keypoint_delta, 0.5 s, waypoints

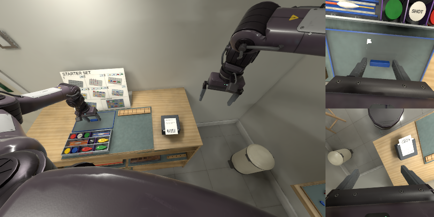R 229 366 323, 0 100 0, -97 0 23, 110. L -488 680 413, 0 100 0, -99 0 -12, 66. Base. Camera 1553, 0 80 60, 100 0 0

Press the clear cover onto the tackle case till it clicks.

R500500500 L500501500539499505460499496 B500500500
